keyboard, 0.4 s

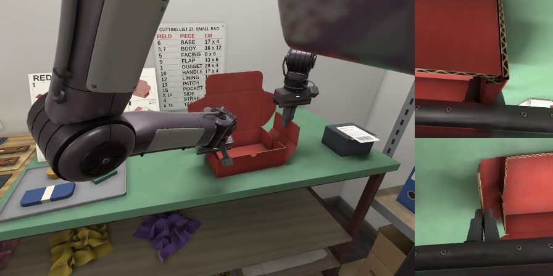R 266 318 683, -1 100 7, -96 1 -28, 2. L 3 413 633, -16 83 53, -96 0 -29, 9. Base. Camera 434, 0 48 88, 100 0 0

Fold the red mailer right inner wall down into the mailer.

R> a31 r9 s10 x2 L> a1 x2
